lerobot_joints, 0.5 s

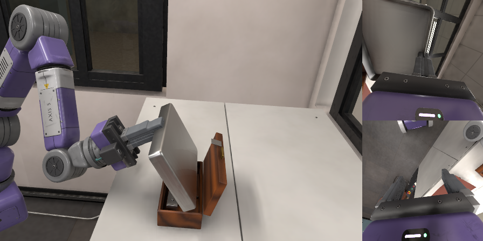R joints -49 42 -22 38 -3 112 30, 428 46 213, 0 0 -100, 0 100 0, 94. L joints 14 18 3 130 -163 102 58, 483 392 171, 62 62 48, -34 -34 88, 2. Torso joints 415. Camera 878 86 469, -64 59 -49, 66 75 4
{"right_j1.pos": -48.7, "right_j2.pos": 42.4, "right_j3.pos": -21.6, "right_j4.pos": 38.3, "right_j5.pos": -2.9, "right_j6.pos": 112.0, "right_j7.pos": 30.2, "right_grip.pos": 100, "left_j1.pos": 13.8, "left_j2.pos": 18.3, "left_j3.pos": 2.8, "left_j4.pos": 130.3, "left_j5.pos": -163.3, "left_j6.pos": 102.3, "left_j7.pos": 58.2, "left_grip.pos": 3, "t1.pos": 415.5}

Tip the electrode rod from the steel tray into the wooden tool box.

{"right_j1.pos": -48.9, "right_j2.pos": 42.0, "right_j3.pos": -21.7, "right_j4.pos": 38.9, "right_j5.pos": -3.0, "right_j6.pos": 111.8, "right_j7.pos": 30.3, "right_grip.pos": 100, "left_j1.pos": 12.6, "left_j2.pos": 14.7, "left_j3.pos": 4.2, "left_j4.pos": 131.0, "left_j5.pos": -156.2, "left_j6.pos": 98.5, "left_j7.pos": 55.2, "left_grip.pos": 0, "t1.pos": 415.0}
